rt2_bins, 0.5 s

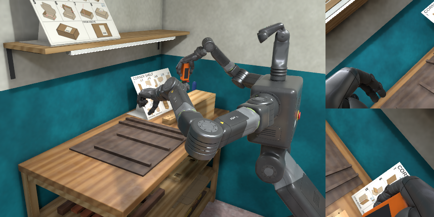R 561 -246 321, 12 -1 -99, 93 36 11, 34, tips -3 20 122, 21 65 124, 6 74 125, -13 67 121, -28 68 109. L 493 272 273, 41 -11 -90, -87 23 -43, 38, tips 15 -20 124, 24 -73 125, 6 -73 125, -10 -40 66, -21 -39 60. Base. Camera -141 1244 689, 46 -82 -34, -86 -50 3

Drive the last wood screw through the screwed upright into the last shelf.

0 128 128 126 128 128 128 205 128 128 128 128 128 128 128 128 128 128 128 128 128 128 128 128 128 128 128 128 128 153 128 128 128 128 128 128 128 128 128 128 128 128 128 128 128 128 128 128
